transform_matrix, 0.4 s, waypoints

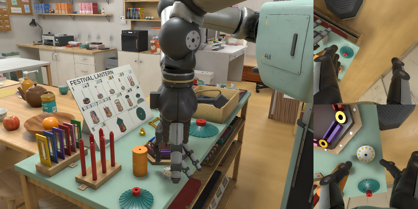R 463 -9 853, -1 -1 -100, -65 76 0, 68, tips 0 -44 145, 23 102 129, 0 42 146, -23 97 134. L 506 241 1036, -1 0 -100, 23 97 0, 126, tips 0 76 145, 23 -74 147, 0 -74 147, -23 -74 147. Base. Camera 628 698 1310, -16 -93 -33, -99 17 1
right matrix: -0.756 -0.654 -0.011 0.463 -0.654 0.756 -0.005 -0.009 0.011 0.003 -1.000 0.853; gripper: 0.068; thumb: 0.000 -0.044 0.145; index: 0.023 0.102 0.129; middle: 0.000 0.042 0.146; ring: -0.023 0.097 0.134
left matrix: -0.973 0.230 -0.006 0.506 0.230 0.973 0.005 0.241 0.007 0.003 -1.000 1.036; gripper: 0.126; thumb: 0.000 0.076 0.145; index: 0.023 -0.074 0.147; middle: 0.000 -0.074 0.147; ring: -0.023 -0.074 0.147
base: 0.000 0.000 0.000

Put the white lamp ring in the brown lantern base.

right matrix: -0.619 -0.786 -0.010 0.456 -0.786 0.619 -0.001 -0.014 0.007 0.007 -1.000 0.851; index: 0.023 0.102 0.130; ring: -0.023 0.102 0.129
left matrix: -0.973 0.230 -0.006 0.506 0.230 0.973 0.006 0.241 0.007 0.004 -1.000 1.036
